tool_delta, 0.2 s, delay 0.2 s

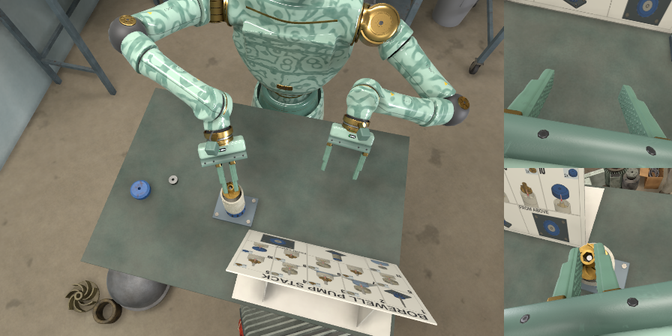R -82 815 303, 15 70 -70, -98 0 -21, 16. L 214 892 377, -23 70 -68, -95 -1 32, 78. Base. Camera 1821, -3 92 40, 100 3 0

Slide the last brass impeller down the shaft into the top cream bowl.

R494501507500500500491 L500500500 B500500500
